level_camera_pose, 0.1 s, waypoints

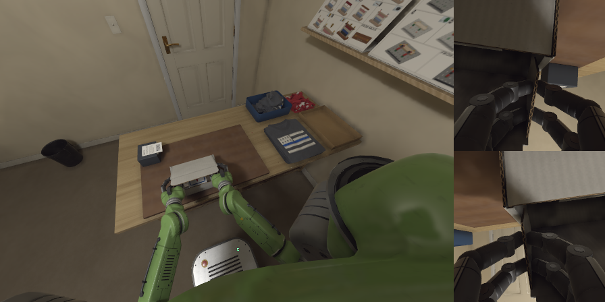R -52 675 389, -28 46 84, -96 -9 -27, 0, tips 18 -11 146, 18 3 144, -18 8 144, -18 -6 146. L -260 675 313, -33 46 83, -91 9 -41, 0, tips 18 12 146, 18 -2 145, -18 -8 145, -18 6 146. Base. Camera 1588, 0 81 59, 100 0 0
R487669347472546584404491473000t500500500i500500500m500500500r500500500 L435669328467546583409509459000t500500500i500500500m500500500r500500500 B500500500

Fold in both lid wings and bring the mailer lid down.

R487672346470538587405491471000t501509496i500489494m500493497r500517491 L436672328467537587408509461000t501490496i500514492m500508496r500485492 B500499501
